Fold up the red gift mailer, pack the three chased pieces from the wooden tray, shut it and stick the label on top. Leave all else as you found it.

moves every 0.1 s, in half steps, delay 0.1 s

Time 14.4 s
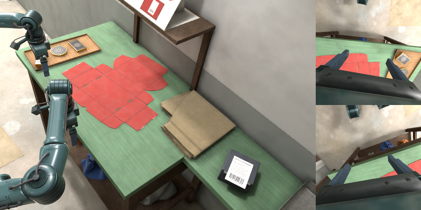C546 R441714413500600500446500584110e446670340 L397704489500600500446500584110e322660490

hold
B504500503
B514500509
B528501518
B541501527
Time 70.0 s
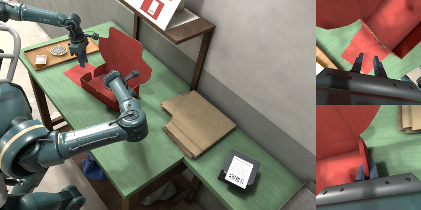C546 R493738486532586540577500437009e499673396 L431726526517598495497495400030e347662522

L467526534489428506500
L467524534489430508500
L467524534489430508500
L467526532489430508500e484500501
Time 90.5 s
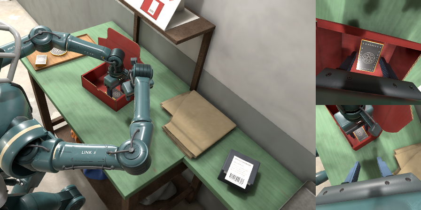C546 R497707460489591540586488550050e502671365 L475736491501600500436500423068e400671496

L480394501500500500540
L451410520500500502540
L418442542500500502537
L398472559
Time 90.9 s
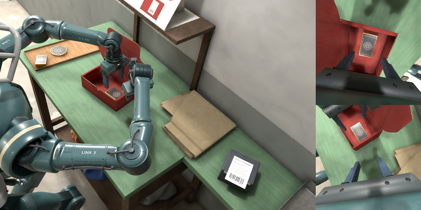C546 R497707460489591540586488550050e502671365 L468717494500600500436500423086e390660502

L391486566500498500500
L391494566e392484558
L392496568e392488548
L394500572498498502500e395498540
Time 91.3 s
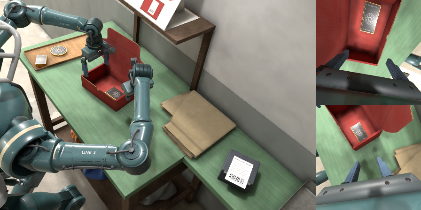C546 R497707460489591540586488550050e502671365 L445714507501600501437501423110e367656515

L398508580498496502500e398508533
L407518586498494502500
L416526591500492502500
L420532592500490502500
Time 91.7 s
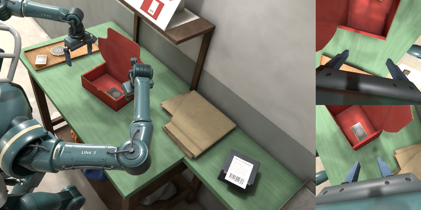C546 R497707460489591540586488550050e502671365 L425715524501600500439500421110e348659521

L420534594500490500500
L421532596500492500500
L421532596500492500500e448522504
L422532594500490502500
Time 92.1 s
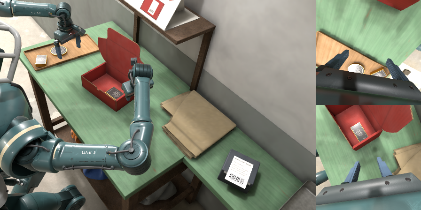C546 R497707460489591540586488550050e502671365 L408722544501600500444500417110e335665523

L424530592500490500500
R500500500 L437524573500492500500
L454518554
L478508528502498502500
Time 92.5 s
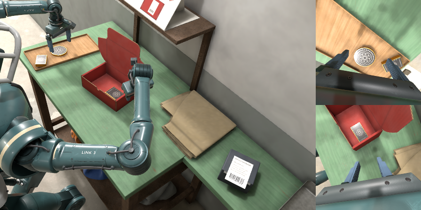C546 R497707460489591540586488550050e502671365 L394728561501600499450500413110e329670523

hold
L500500500
L500500500
L500504500500500500488
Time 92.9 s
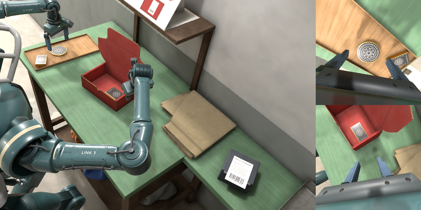C546 R497707460489591540586488550050e502671365 L392729564500600500450500413110e329670523

L500520502
L498536502
L496546503
L498542500
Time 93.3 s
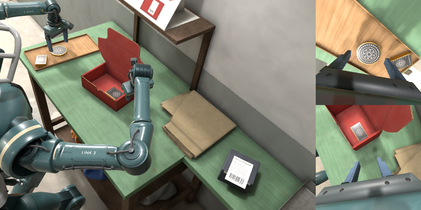C546 R497707460489591540586488550050e502671365 L392734564500600500450500413098e329672524

L500532500
L500518500
L500508500
hold
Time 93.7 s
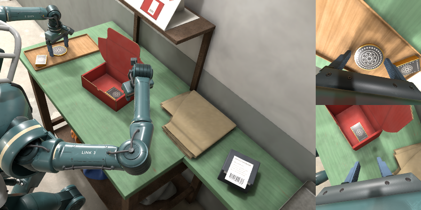C546 R497707460489591540586488550050e502671365 L392740564500600500450500413098e329674524

hold
L500500500500500500460
L500500500500500500460
L500500500500500500460
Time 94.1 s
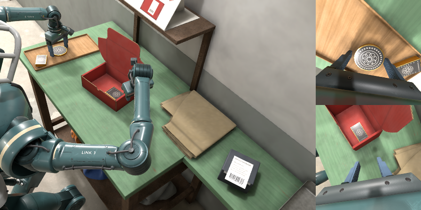C546 R497707460489591540586488550050e502671365 L392740564500600500450500413084e329674524

L500500500500500500460
L500500500500500500490
L500500500500500500490
L500500500500500500490
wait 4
L507458493e501476496
L517418481
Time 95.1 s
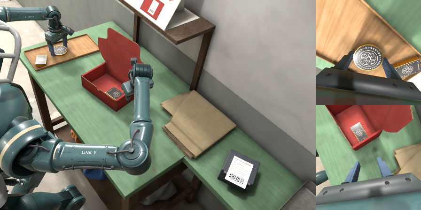C546 R497707460489591540586488550050e502671365 L392740564500600500450500413082e329673524

L541418455500504500500
L557448430500508500500
L568464418500508500500
L569468416500508500500
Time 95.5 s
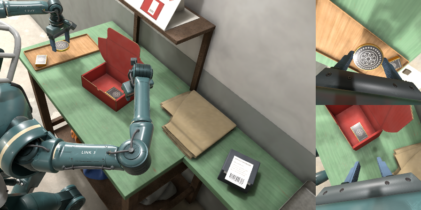C546 R497707460489591540586488550050e502671365 L401725553500600500447500415082e332666523

L571472415500508500500e546472495
L570474418500508500500e549470492
L570472418500508500500e553474491
L571472415498510498500e561478490
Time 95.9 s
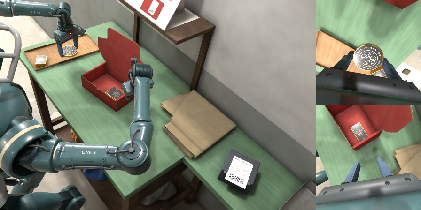C546 R497707460489591540586488550050e502671365 L415719536500600501443500418082e343661522

L574474417498508498500e564478485
L574478421500508500500e570482482
L584484430500506500500e581484477
L592492440500504500500
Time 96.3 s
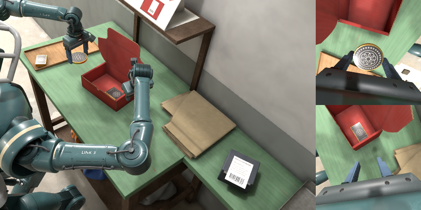C546 R497707460489591540586488550050e502671365 L431714518500600500438500422082e358657518

L599502451
L599514459500502498500
L583546472
L560576482
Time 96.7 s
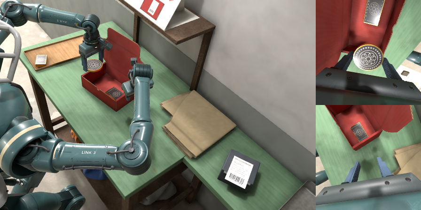C546 R497707460489591540586488550050e502671365 L451716508500600499436499423082e378660511

L532600495
L512604502
L501580504
L498550502502502500511
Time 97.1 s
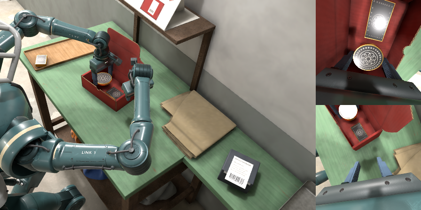C546 R497707460489591540586488550050e502671365 L457737507500600499436500423082e383670511

L498520502
L500506500500500500500
L500500500
L500496500
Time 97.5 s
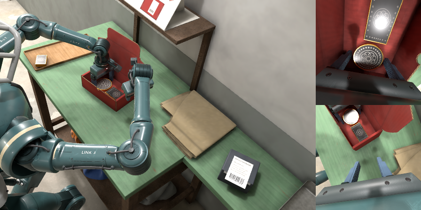C546 R497707460489591540586488550050e502671365 L457740507500600500436500423093e383671511

L500470500e497476494
L498440500e495462493
L494406499
L480390503500500500497
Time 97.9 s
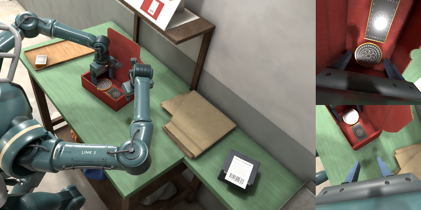C546 R497707460489591540586488550050e502671365 L457732507500600500436500423093e382665510

L446406517500502500500
L410440531500504500500
L385472541500508500500
L378490544498514502500
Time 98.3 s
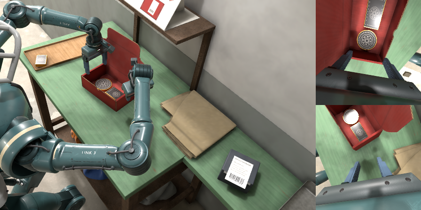C546 R497707460489591540586488550050e502671365 L444715512501600500435501424090e365657516

L378510546498522502500
L381522550498530502500e383518525
L381530552500536502500e385524517
L381534552500538502500e386532509
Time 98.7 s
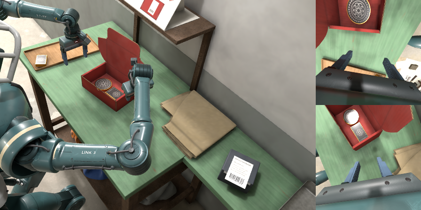C546 R497707460489591540586488550050e502671365 L419716522501600500422500437090e340660522

L383536552498540502500e387538500
L385534551498540500500
L384534549500540500500
L388534547500538502500
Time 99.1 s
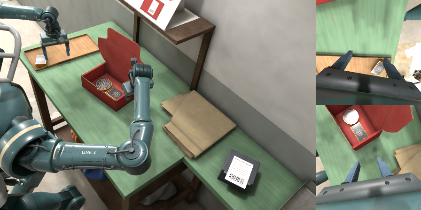C546 R497707460489591540586488550050e502671365 L394723533501600500408501462090e316669520

L407528540500532502500
L434520529500522502500
L464510516500512502500
hold
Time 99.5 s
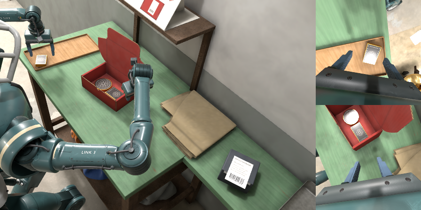C546 R497707460489591540586488550050e502671365 L377729540500600500402500481090e305676517

hold
hold
L504520499500500500476
L506538499
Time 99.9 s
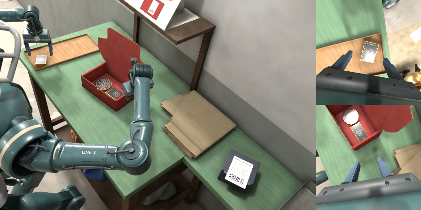C546 R497707460489591540586488550050e502671365 L376729540500600500402500482089e305676517

L506546499
L504542499
L500532500e504498501
L498520500e500500500
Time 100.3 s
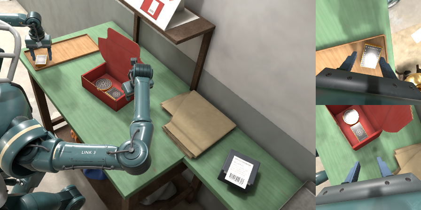C546 R497707460489591540586488550050e502671365 L377738540500600500402500482066e306677517

L500508502
L500504500
hold
L500500500500500500460
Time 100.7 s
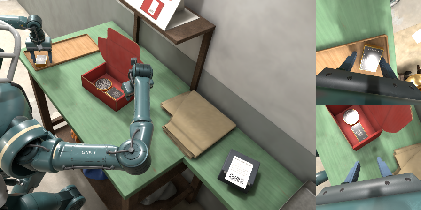C546 R497707460489591540586488550050e502671365 L377740540500600500402500482066e306678517

L500500500500500500460
L500500500500500500460
L500500500500500500460
L500500500500500500490
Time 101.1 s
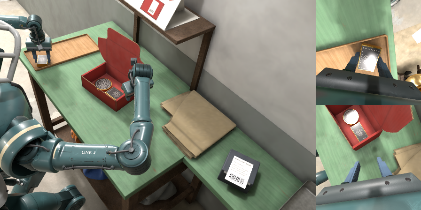C546 R497707460489591540586488550050e502671365 L377740540500600500402500482049e306678517

L500500500500500500490
L500500500500500500490
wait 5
R531472527508486509500 L508458497500498500500
R560444557519478517503 L521420491500494500500
R566442582529488516500 L551420477500484500500
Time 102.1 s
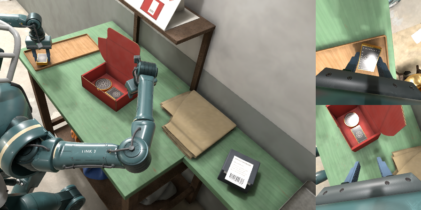C546 R503701466481588544583490556053e502671370 L379732539500600500402500481049e307675518

R552456595535504506500 L575446465500474500500e564458518
R530476586533514501500 L591464461500468500500e580456519
R515490566524520496500 L594470458500466500500e588458516
R504496536513516496500 L596472458500468500500
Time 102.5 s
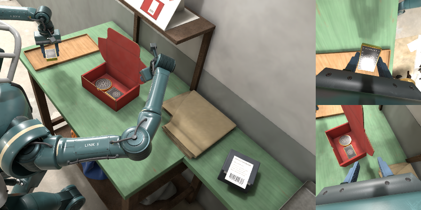C546 R511695482483576562586481547053e502672378 L397723532500600500408500460049e322667521

L596472458500468498500
L596472456500468498500
R502500500 L594474458502468500500
L594474458502468500500e593470487
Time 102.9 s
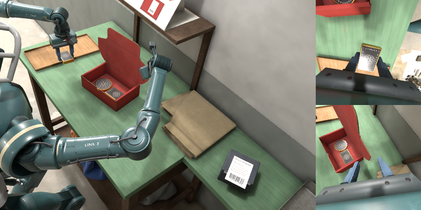C546 R511695484486575565588479544053e502672378 L417717523500600500420500440049e342661522

L594476458500470498500e592474481
L596482456500474498500e593478475
L598492456500482498500
L598500456500488500500
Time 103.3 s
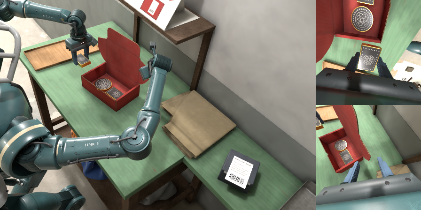C546 R511695484486575565587479544053e502672378 L437714513500600500433500426049e362656517

L594510458
L582536466502496498500
L565562477
L539588492
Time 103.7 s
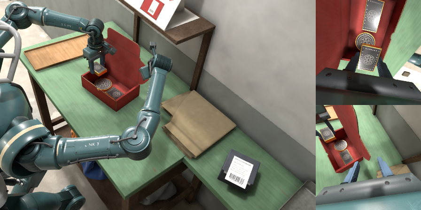C546 R511695484486575565587479544053e502672378 L454721506500600500436500423049e379661511

L519596503500500500500
L505578505
L500548502500500500511
L498522500
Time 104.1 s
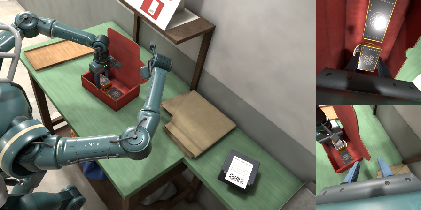C546 R511695484486575565587479544053e502672378 L457736506500600500436500423054e383669511

hold
hold
L500494500
L500470500
